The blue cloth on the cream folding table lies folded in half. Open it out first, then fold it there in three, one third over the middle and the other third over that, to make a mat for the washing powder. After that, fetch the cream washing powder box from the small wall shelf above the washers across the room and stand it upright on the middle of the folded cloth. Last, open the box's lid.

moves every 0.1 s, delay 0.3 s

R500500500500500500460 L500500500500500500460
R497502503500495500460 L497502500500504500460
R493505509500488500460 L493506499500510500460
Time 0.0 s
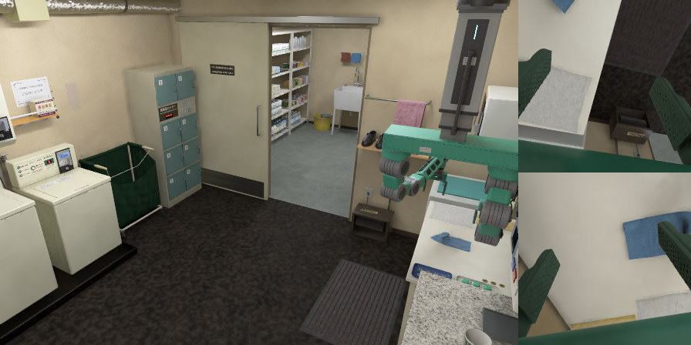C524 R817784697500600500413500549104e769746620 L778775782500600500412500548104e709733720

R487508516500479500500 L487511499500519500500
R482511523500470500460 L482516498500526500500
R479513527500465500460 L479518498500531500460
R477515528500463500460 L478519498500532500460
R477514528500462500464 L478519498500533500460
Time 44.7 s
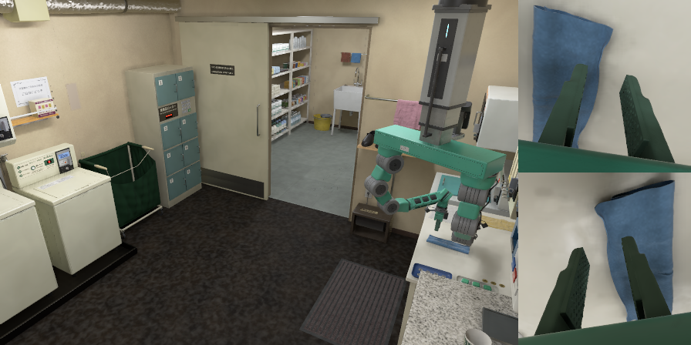C524 R817830731500600501445500417034e762770654 L782829756501600500555500583034e690771735

hold
R503507506 L504507505
R507515513 L509515510
R511524521 L515524516
R513528525 L517528518
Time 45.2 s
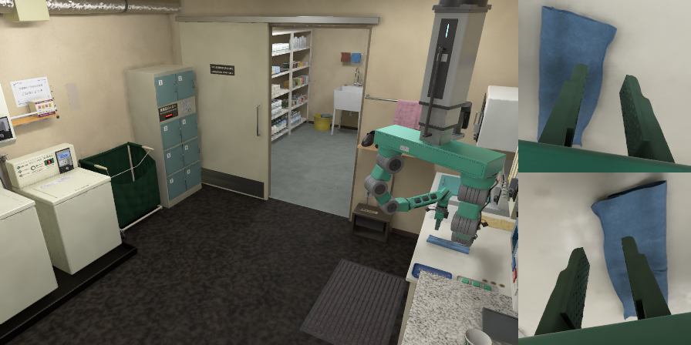C524 R817828731500600500445500417034e762770654 L782828755500600500555500583034e690770735

R511530522 L514530516
R507529516 L510529511
R502525506 L504525504
R498519499 L499519499
R496510494 L496511494
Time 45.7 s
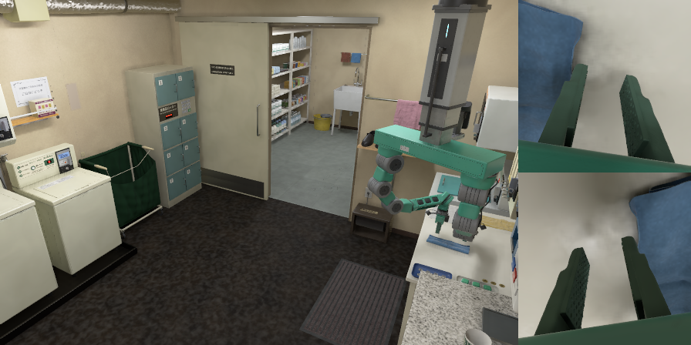C524 R822840740500600500445500417034e768769662 L789840763500600500555500583034e697771738

R494504491 L494505492
R493501490 L494500491
R493500489 L493500490
R493500490 L494500491
R495498492 L495499493
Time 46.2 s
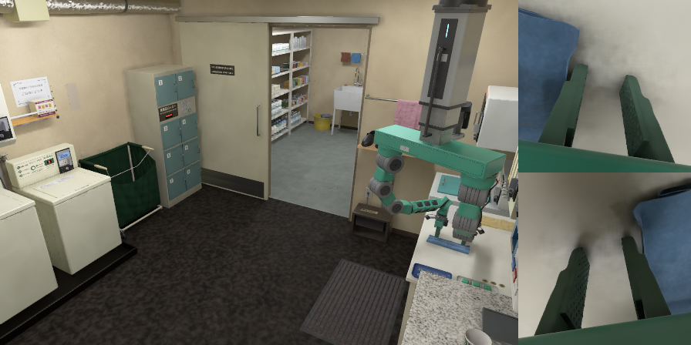C524 R820847739500600500445500417034e768770662 L788847761500600500555500583034e697773738

R497491495 L498490496
R499481499 L499480499
R498469498 L499469497
R496463494 L496463493
R494465491 L494465491
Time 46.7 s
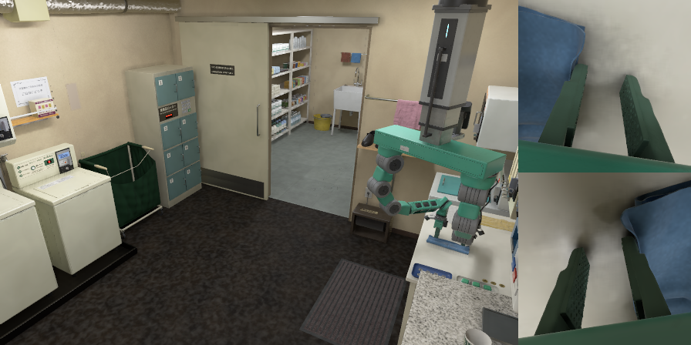C524 R818845735500600500445500417034e765772658 L786845758500600500555500583034e694773736

R494474492 L494474492
R497486496 L497486496
hold
hold
R500500500
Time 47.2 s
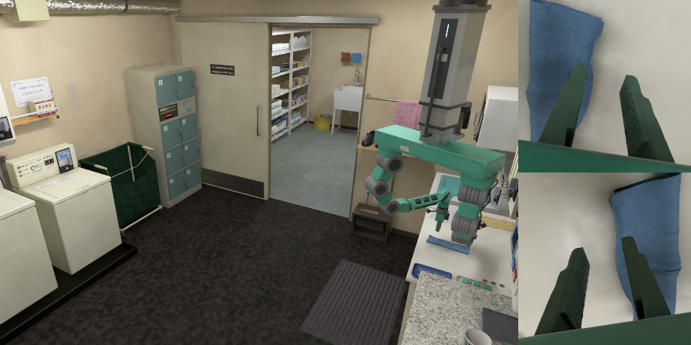C524 R816830733500600501445501417034e763771655 L784830755501600500555500583034e691771735

hold
R499499498500502500466 L502498507502500499540
R498497494501505500500 L505495520506499497540
R496494489503510501500 L509490537510498493540
R494491484504515501500e494503490 L513486552514497490540e496498501
R493490481505519501500 L514482560517496488540
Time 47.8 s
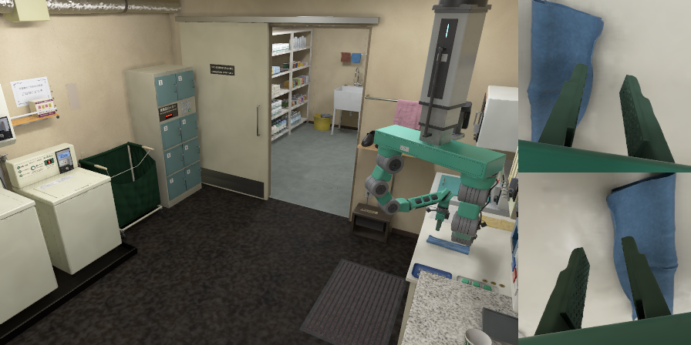C524 R816829732500600500444500417034e762770654 L784829756501600501555498583034e691771735

R493490480505520501500 L513479564518496487540
R493490479505520501500 L511475564519496487540
R493490480505520501500 L507471563519497488540
R493489481505520501500 L505467562520497489540
R493490480505519501500 L502466560519497489535
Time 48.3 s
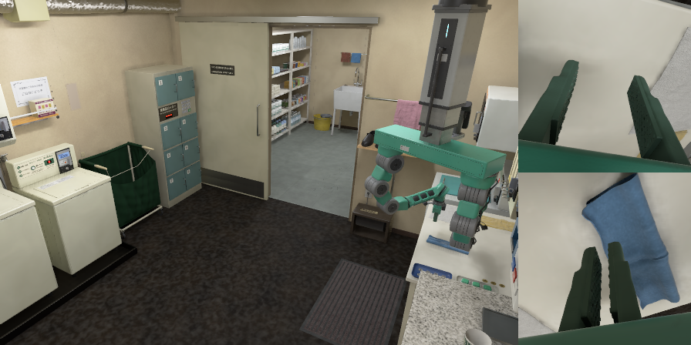C524 R813825724500600508424505436005e757772645 L789821782517595526548469582055e690771736

R493489480505519501500 L501463560520497489500
R494489479505520501500 L498459558520497489500
R494489480505520501500 L495456554520497490500
R494490480505519501500 L493454552520497490500
R493490480505519501500 L492452549520498490500
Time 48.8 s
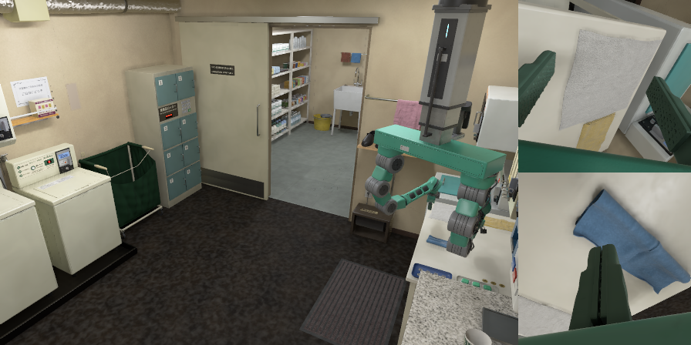C524 R810820714502599516407508464000e748773635 L791805811531578555535437569100e688772736

R494489480505520501500 L489449547520498490500
R494489480505520501500 L486448543520498491500
R494490479505520501500 L485446541521498492500
R494490479505519501500 L484444537522499493500
R494489479505519501500 L482442533522500493500
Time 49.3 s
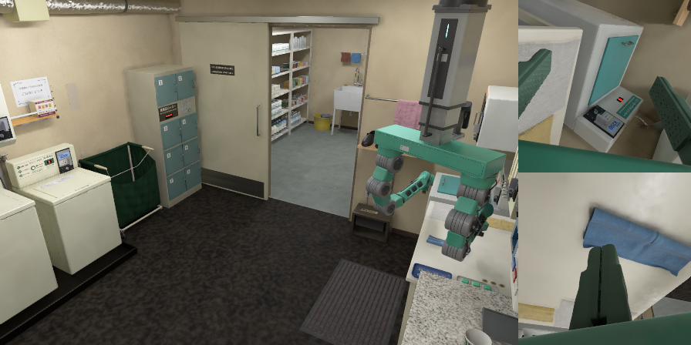C524 R807814705507597524400508497000e738771625 L787783835538551577521414546104e685772736

R495489479505519501500 L479440529522500494500
R494489479505520501500 L478440526522500494500
R494490479505520501500e475493487 L477438521523500495500
R494489480505519501500e475494488 L477438516524501496500e497499498
R495491481505517501500 L476436511524502498500
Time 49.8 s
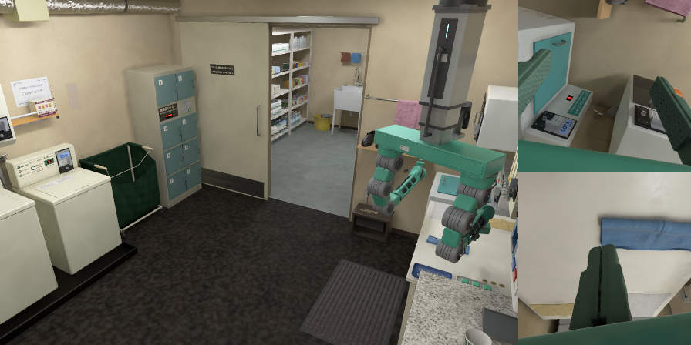C524 R804809694514595529405505530000e727767616 L778755851542517589511402513104e684773735

R497491485504513501500 L475435507525502499500
R498496491502508501500 L475439501525503500500
R500498496500504500500 L477442496525504501500
R500500499 L479448492523504503500
L483460491518503503500
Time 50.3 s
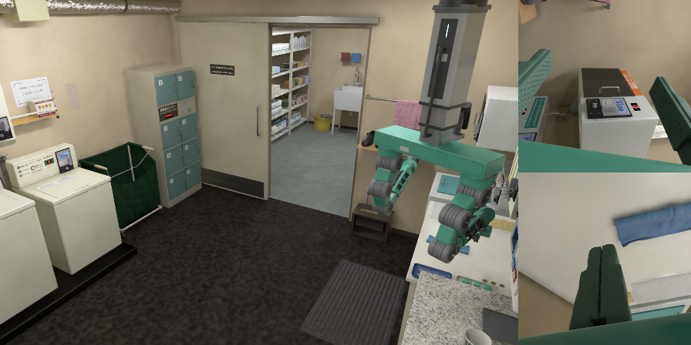C524 R802805686520593531416500555000e715763611 L766725857544480587507404474104e683773734

L486470490514502503500
L489476491512502503500
L491476491512502503500
L491476490512502503500e499487495
L489472482517504507500e499493494
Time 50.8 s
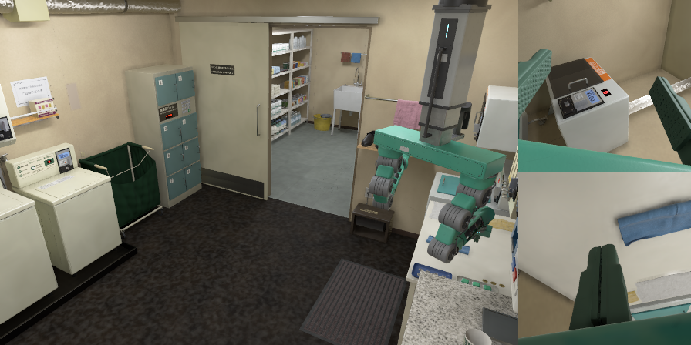C524 R802804685521593530418500557000e714763610 L758705853550457575509417446104e679761729

L485466473523505512500e500497493
L485470467526506518500e502501493
Re500502500 L487479464525507521500e504507495
Re500500500 L489491464523506524500e505512498
Re500497500 L490501466521506526500e506515501
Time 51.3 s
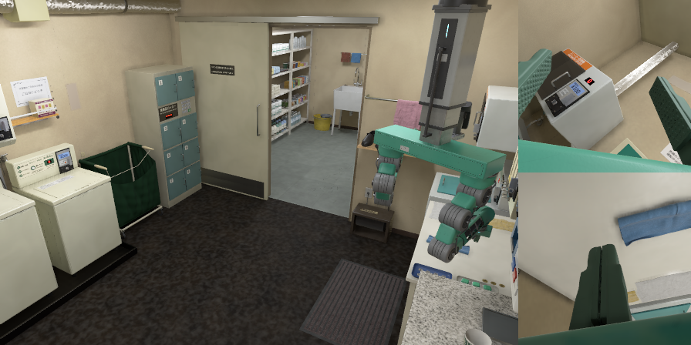C524 R802804685521593531418500557000e714762610 L752692845560445558515437424104e678753725

L489514471518504528500
L487522476515503530500
L484531480511502532500
L480535484509501532500
L480533488507500528500
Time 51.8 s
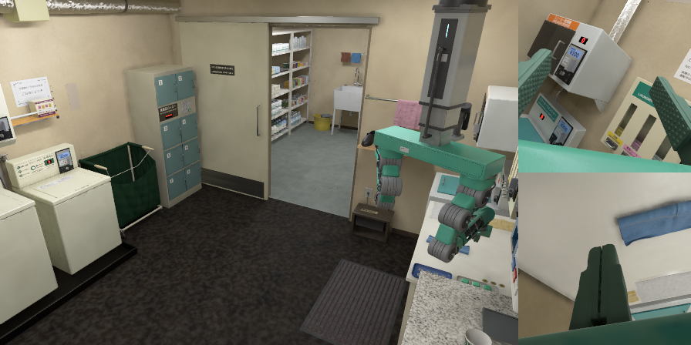C524 R802804685521593531418500557000e714762610 L747691829585461535526475407104e680757723

L484527492505499521500
L491516496503500513500
L496507498501500506500
L499501500
hold
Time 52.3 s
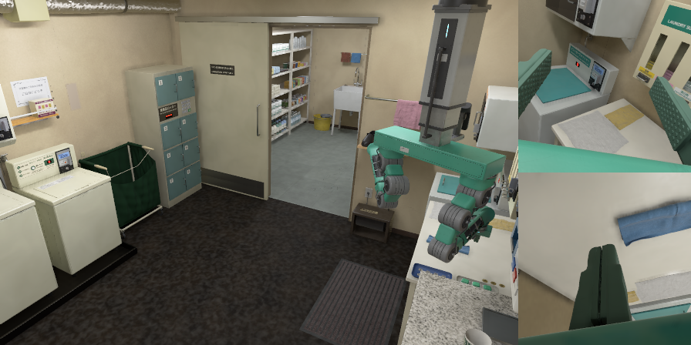C524 R802804685521593531418500557000e714762610 L739706823595498532532499405104e683755721

hold
R500499500 L500499500
R500495500e499495500 L500495500e500495500
R500489500e499488500 L500489500e500489500
R500482500e499481500 L500482500e500482500
R500477500e499478500 L500476500e500478500
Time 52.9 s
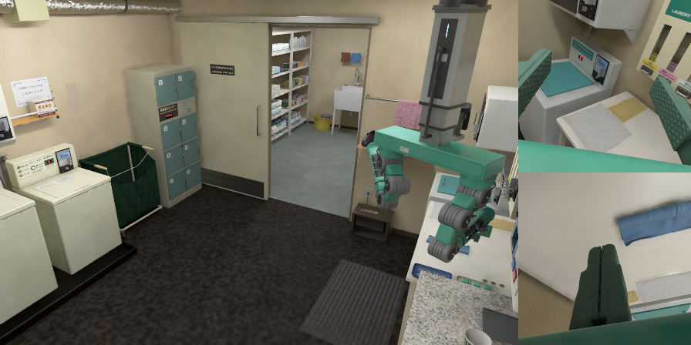C524 R802804685521593531418500557000e714762610 L738707823595500532532500405104e683755721

R500471500e500476500 L500471500e500475502
R500471500e500476500 L500471500e500475502
R500472500e500476500 L500473500e500475501
R500475500e499476500 L500475500e500475500
R500476500e499475500 L500476500e500476500
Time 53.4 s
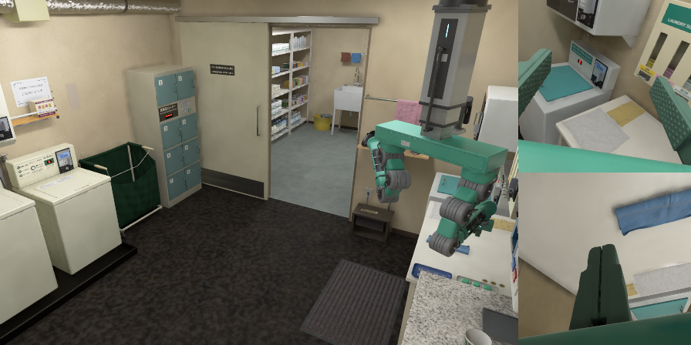C524 R802794685521593531418500557000e714754610 L738696823595500532532500405104e683747722

R500477500e499475500 L500476500e500476499
R500477500e499475500 L500477500e500476499
R500476500e499476500 L500476500e500475500
R500476500e499476500 L500477500e500476500
R500476500e499476500 L500476500e500476500
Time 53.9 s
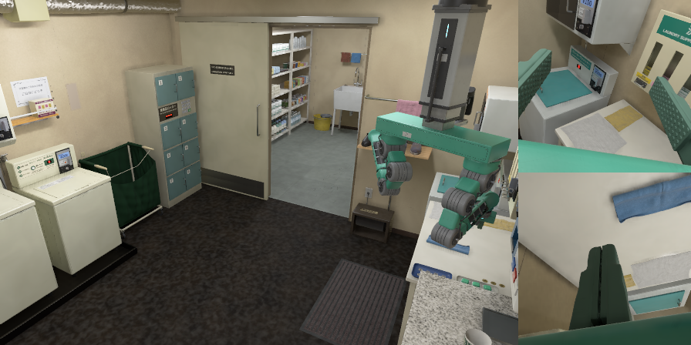C524 R802781685521593531417500557000e714742610 L738684823595500532532500405104e683735722

R500476500e500476500 L500476500e500476500
R500476500e500476500 L500475500e500476500
R500477501e499476500 L500477500e500476499
R500481500e499476500 L500481500e500477497
R500488500e498481500 L500488500e500482496
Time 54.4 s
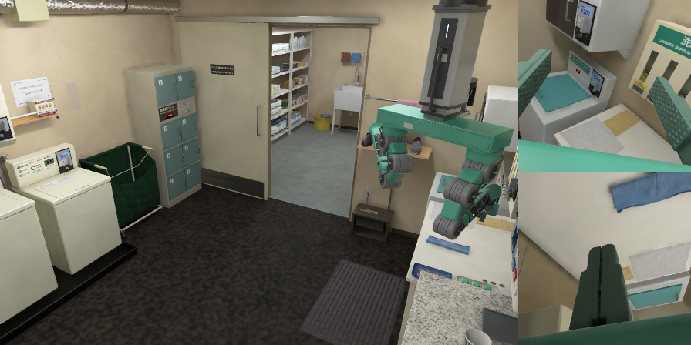C524 R802770685521593531418500557000e714730610 L738672823595500532532500405104e683723722

R500495500
hold
hold
hold
hold
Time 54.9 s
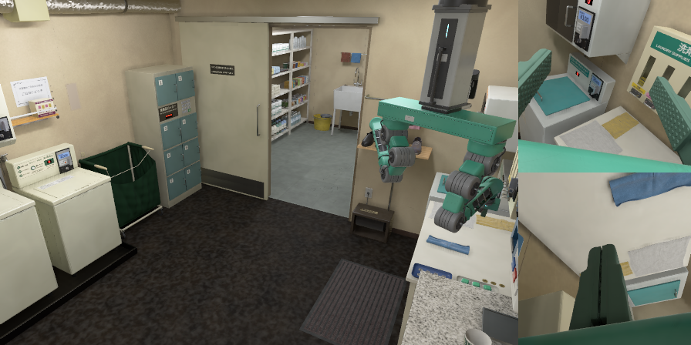C524 R802764685521593530418500557000e714720610 L738666823595500532532500405104e683714721

hold
B499502501
B496508503
B493516506
B489525509
B486533512
B482540515
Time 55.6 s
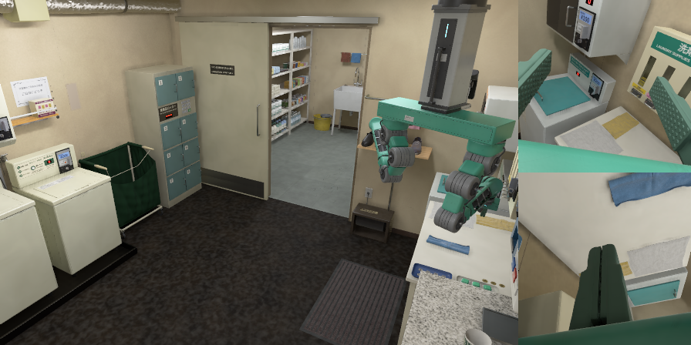C524 R801763686521593531417500556000e713721611 L737666823595500532532500405104e681714722

B479546518
B476552520
B474556521
B472560522
B471564524
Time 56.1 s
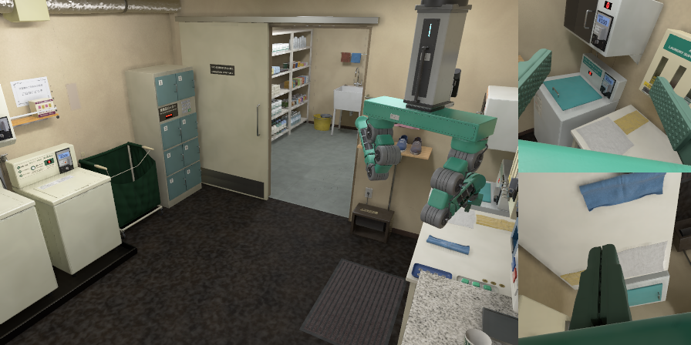C524 R784763700520593532415500552000e700721620 L713666834593500537537500407104e663714730

B470566525
B470567525
B470565524
B471564524
B471562524
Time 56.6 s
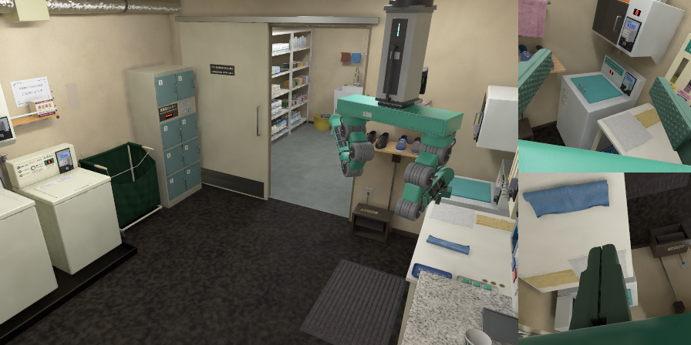C524 R751763722517593533411500545000e674721636 L670666850590500544544500410104e628714742

B474557522
B476553520
B478548518
B481542515
B484535513
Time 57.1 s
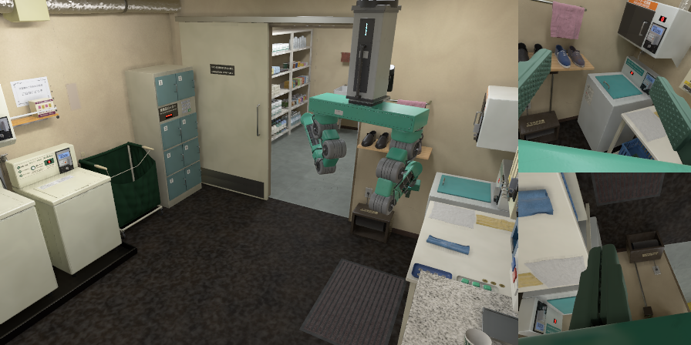C524 R716763742514593534407500537000e647721650 L623666862585500552552500415104e592714751

B488528511
B491520508
B495511504
B498505502
B499506502
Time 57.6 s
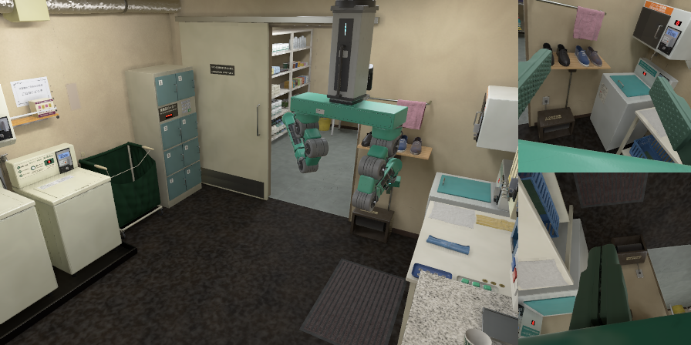C524 R692763753512593535405500532000e629721657 L594666868583500556556500417104e568714755

B499514505
B497524508
R499500501 B496533511
B494541513
B493548516
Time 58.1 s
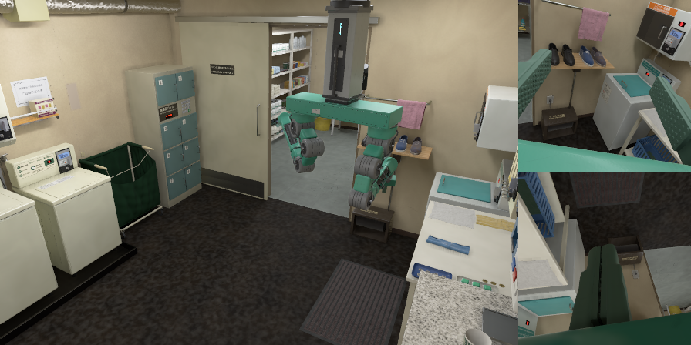C524 R687763756512593535405500531000e625721659 L587666870582500558558500418104e563714757

B492555519
B492560521
B491565522
B490568523
B490570524
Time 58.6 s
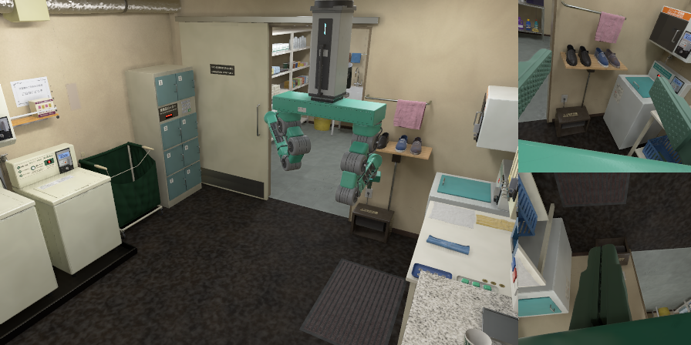C524 R666763772510593536403500526000e609721671 L560666880579500562562500421104e542714765

B490572525
B490573525
B490571524
B490569523
B490566522
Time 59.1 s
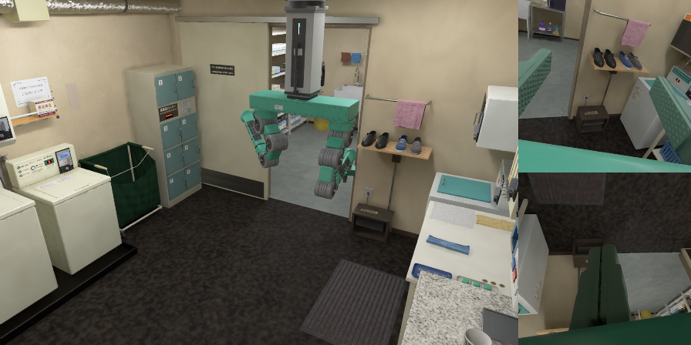C524 R631763794507593537401500517000e582721689 L516666892573500568568500427104e507714777

B491562521
B492556519
B493549517
B494543515
B495536512
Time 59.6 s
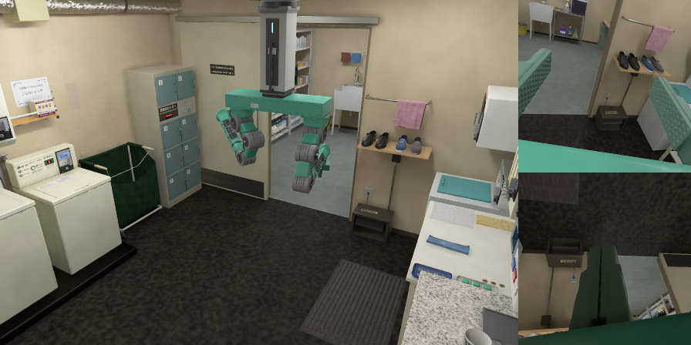C524 R594763813503593537400500509000e554721704 L471666901567500574574500433104e472714786

B497527509
B498518506
B499509504
B500505502
B501508503
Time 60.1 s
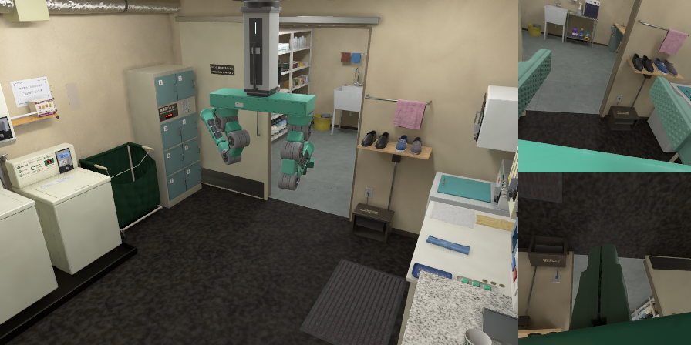C524 R571763823502593537400500504000e537721712 L444666905563500577577500437104e451714790

B503517505
B504527509
B505536512
B506543515
B508550517
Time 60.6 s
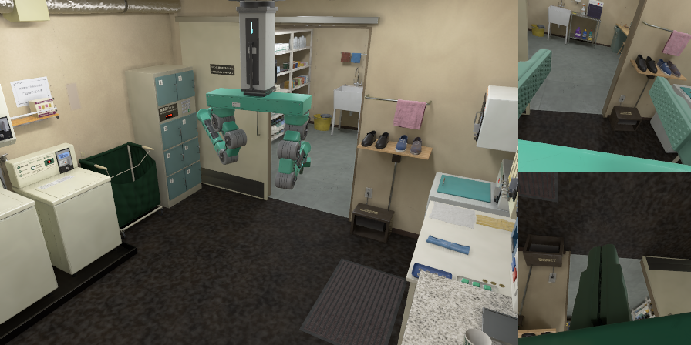C524 R566763826501593537400500502000e533721715 L437666906562500578578500438104e446714791

B509557519
B509561521
B509565523
B509569524
B510572524
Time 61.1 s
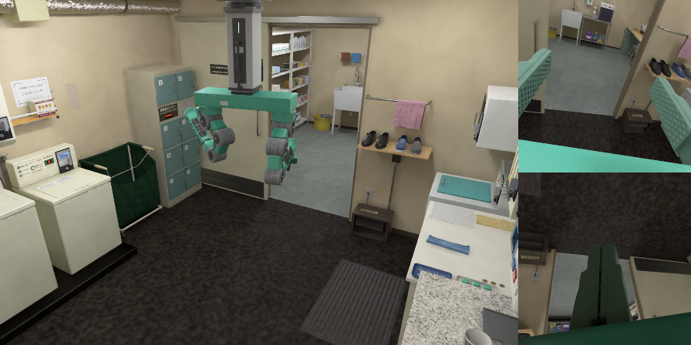C524 R542763841499593537400500497000e515721729 L409666915558500582582500442104e424714800

B510572524
B510572525
B509569524
B509568524
B509565522
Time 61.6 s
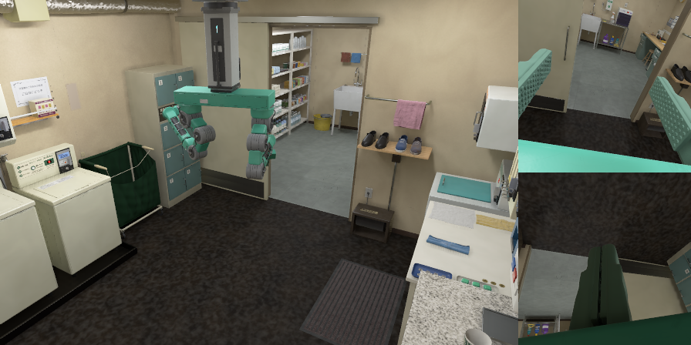C524 R504763862496593537401500488000e487721748 L365666924550500586586500450104e390714811

B509561521
B508554518
B507547517
B506541514
B505533511
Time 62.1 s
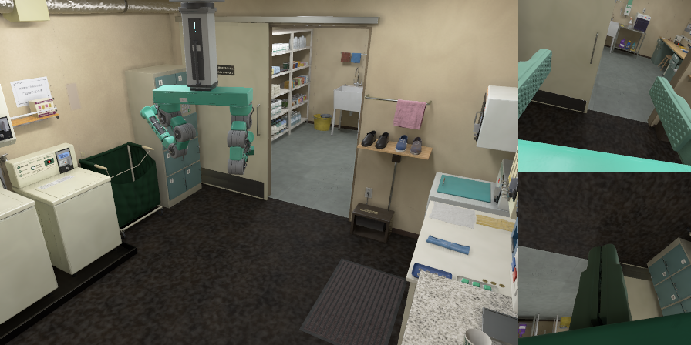C524 R465763880493593536402500480000e459721764 L322666929543500590590500457104e357714819

B504524508
B502515506
B501507503
B502505502
B505510503
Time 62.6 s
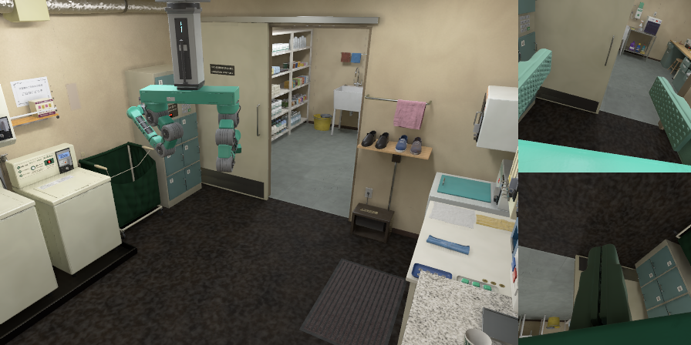C524 R443763888491593536403500475000e442721772 L298666931539500592592500461104e337714822

B509518507
B512527510
B516535513
B519543515
B522549518
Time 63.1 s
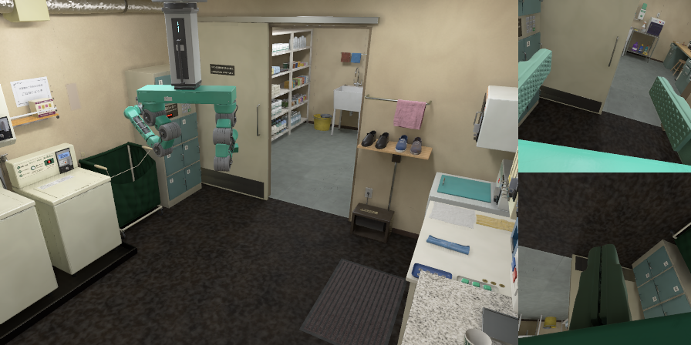C524 R437763891490593536403500474000e437721776 L291666932537500593593500463104e332714824

B524553520
B526557521
B527562523
B528564524
B529567525
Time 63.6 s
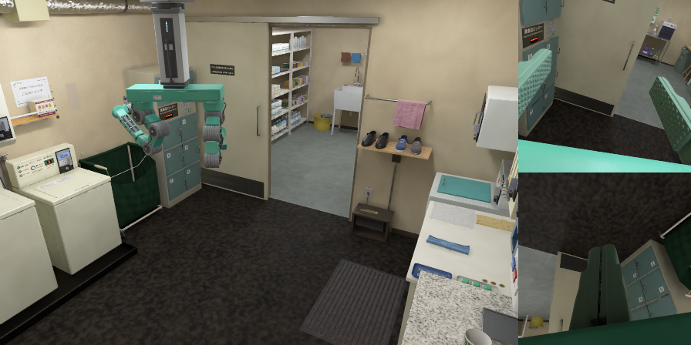C524 R411763906488593535405500468000e418721791 L263666938532500595595500468104e311714833

B529566524
B529565524
B529564524
B528561523
B526558522
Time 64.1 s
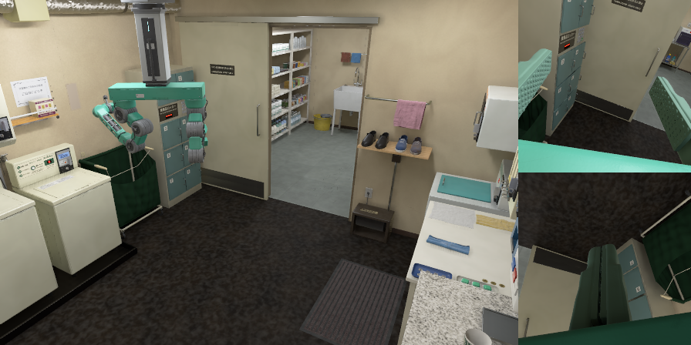C524 R371763925485593534408500460000e388721811 L221666944523500597597500477104e278714843

B524554520
B521548518
B519542516
B516534513
B512527510
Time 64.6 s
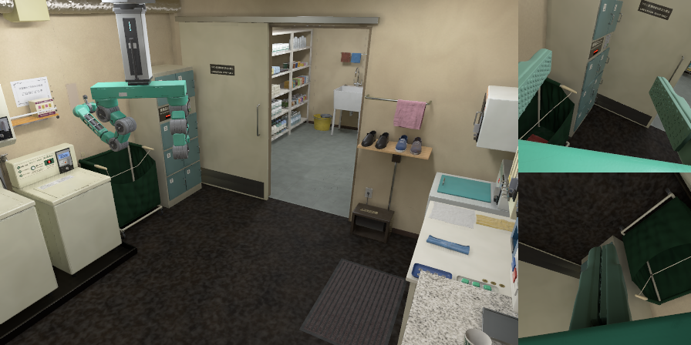C524 R332763940483593533412500453000e359721828 L181666947515500599599500485104e246714851

B508519507
B505511504
B503505502
B505505502
B509511505
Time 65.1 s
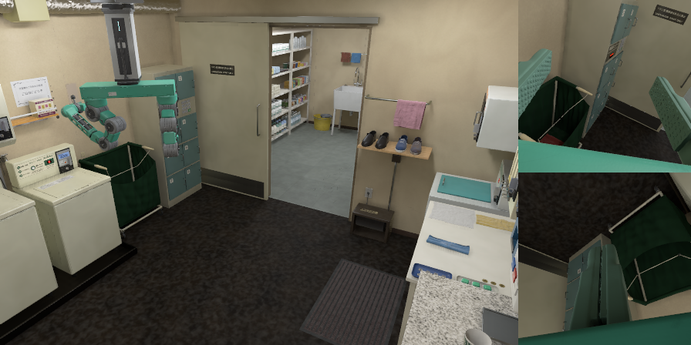C524 R311763947481593532414500449000e343721835 L160666946511500599599500489104e228714853

B516518508
B522525511
B527532513
B532538516
B536542518
